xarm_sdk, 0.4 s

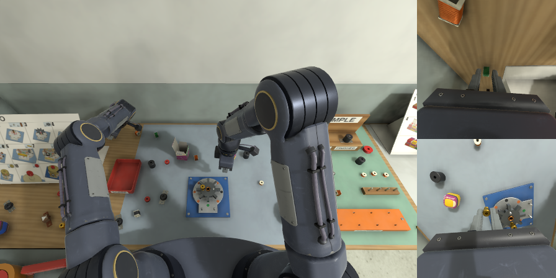R 441 -66 907, 0 0 -100, -98 17 0, 17. L 663 471 834, 9 57 -82, -99 15 0, 25. Base. Head 0 52. Camera 49 2 1591, 61 0 -79, 0 -100 0
right.set_servo_cartesian([441.4, -65.6, 907.2, 179.9, -0.1, -100.0])
right.set_gripper_position(129)
left.set_servo_cartesian([663.3, 471.4, 833.9, 179.9, 35.0, -98.8])
left.set_gripper_position(190)
base.move(0.0, 0.0, 0.0)
head.move(0.1, 52.0)

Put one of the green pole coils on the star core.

right.set_servo_cartesian([441.6, -65.7, 907.1, 179.9, -0.1, -100.0])
right.set_gripper_position(65)
left.set_servo_cartesian([665.0, 480.6, 820.7, 180.0, 34.9, -98.7])
